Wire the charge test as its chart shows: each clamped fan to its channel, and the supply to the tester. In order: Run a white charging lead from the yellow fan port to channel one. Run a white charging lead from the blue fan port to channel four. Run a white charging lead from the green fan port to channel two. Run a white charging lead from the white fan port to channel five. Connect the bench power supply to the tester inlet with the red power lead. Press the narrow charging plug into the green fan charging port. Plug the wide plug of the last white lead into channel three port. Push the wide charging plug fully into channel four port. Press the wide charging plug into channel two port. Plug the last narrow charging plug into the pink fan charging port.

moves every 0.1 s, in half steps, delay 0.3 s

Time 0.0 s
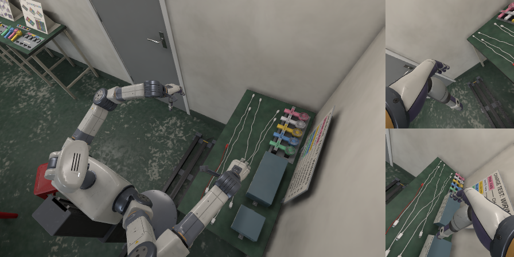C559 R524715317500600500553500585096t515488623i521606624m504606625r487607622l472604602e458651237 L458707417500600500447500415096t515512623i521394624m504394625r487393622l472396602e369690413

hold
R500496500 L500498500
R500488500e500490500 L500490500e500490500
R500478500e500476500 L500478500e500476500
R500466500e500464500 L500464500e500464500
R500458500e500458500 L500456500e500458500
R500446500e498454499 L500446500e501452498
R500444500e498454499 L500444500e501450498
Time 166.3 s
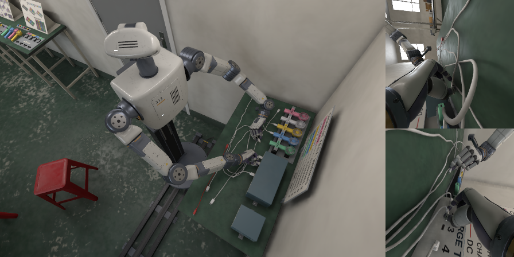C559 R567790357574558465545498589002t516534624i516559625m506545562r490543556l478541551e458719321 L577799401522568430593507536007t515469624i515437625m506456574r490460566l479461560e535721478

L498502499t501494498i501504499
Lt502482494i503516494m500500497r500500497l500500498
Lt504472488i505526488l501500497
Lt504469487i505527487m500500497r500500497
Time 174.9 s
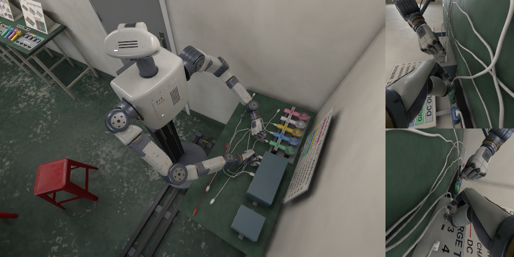C559 R567790357574558465545498589002t516534624i516559625m506545562r490543556l478541551e458719321 L584789394566559454549512586000t513464625i516442627m507455563r490457556l478458551e519723491

L504498499479492508500
L503500499486494506500
hold
L500500500
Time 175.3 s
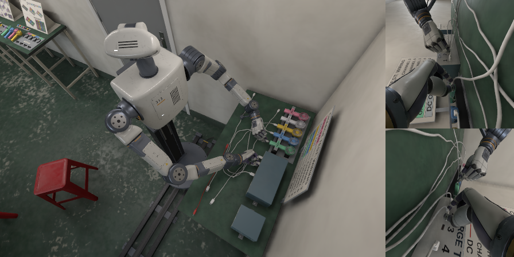C559 R567790357574558465545498589002t516534624i516558625m506545562r490543556l478541551e458719321 L585789394565556449544527586000t513464625i516442627m507455563r490457556l478458551e514729487

hold
Lt503480493
hold
hold
L501502498501500503500t504477492i504523491
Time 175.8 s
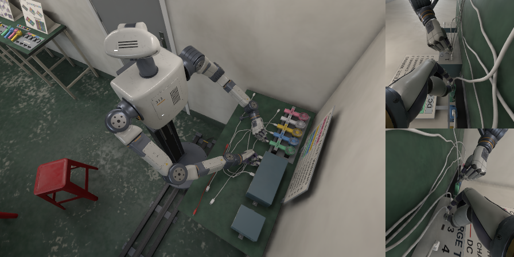C559 R567790357574558465545498589002t516534624i516559625m506545562r490543556l478541551e458719321 L585789394565556448543529585000t513464625i516442627m507455563r490457556l478458551e512729487

L503502499t504476491
L504502499501500503500t505476491i504523490
L503500497501500503500
L503500497t509477491
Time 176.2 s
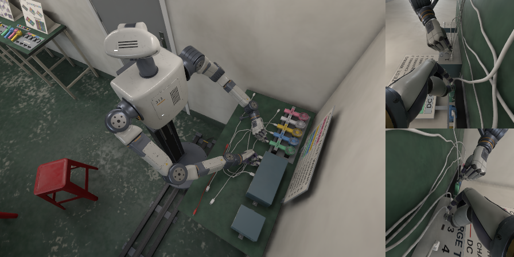C559 R567790357574558465545498589002t516534624i516559625m506545562r490543556l478541551e458719321 L585789393564557449542529586000t511463625i519443627m507455563r490457556l478458551e513729487

L503500497
L505500497
L505500497
L505500497t509472488i503526488
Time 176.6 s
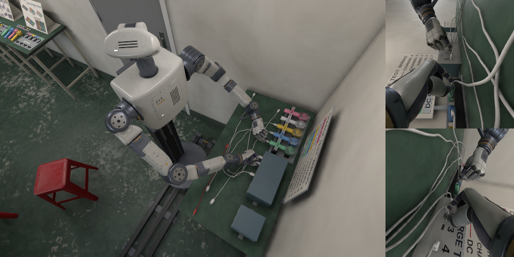C559 R567790357574558465545498589002t516534624i516559625m506545562r490543556l478541551e458719321 L586789393564558449542529586000t510463625i517443626m507455563r490457556l478458551e514729486

L506500495t509468486i504529486
Lt510464483i505533483
L508500496t511461480i506536479
Lt512458477i508539476
